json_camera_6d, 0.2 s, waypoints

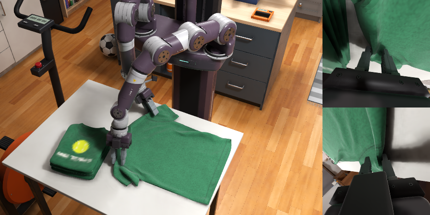R -39 20 1654, 45 81 38, -59 -5 81, 30. L -176 220 1450, -6 94 34, 98 12 -15, 30. Base. Camera 1984, -1 -72 -69
{"right": {"position": [-0.039, 0.020, 1.654], "rotation": [-0.670, 0.591, -0.449, -0.587, -0.051, 0.808], "gripper": 0.030}, "left": {"position": [-0.176, 0.220, 1.450], "rotation": [0.177, -0.328, 0.928, 0.982, 0.117, -0.146], "gripper": 0.030}, "base": [0.000, 0.000, 0.000]}

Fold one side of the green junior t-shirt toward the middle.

{"right": {"position": [-0.040, 0.018, 1.651], "rotation": [-0.670, 0.591, -0.450, -0.587, -0.049, 0.808], "gripper": 0.030}, "left": {"position": [-0.176, 0.218, 1.449], "rotation": [0.178, -0.327, 0.928, 0.982, 0.119, -0.146], "gripper": 0.030}, "base": [0.001, 0.001, 0.000]}
